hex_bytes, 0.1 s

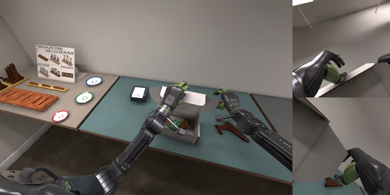R 403 444 485, 3 69 72, 4 -72 69, 53, tips 15 13 124, 24 81 125, 7 81 126, -10 40 66, -21 39 59. L 184 337 433, 63 25 74, -16 97 -19, 23, tips 16 -28 125, 24 -66 126, 6 -66 125, -10 -40 66, -21 -39 59. Base. Camera 592, 0 66 75, 100 0 0

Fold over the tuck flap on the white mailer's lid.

80080080080080080071B8008008008008008008008008008008008008008008007BD76478074D7E87F746380282E7F48017F47FE800800800800800800800800800800800800
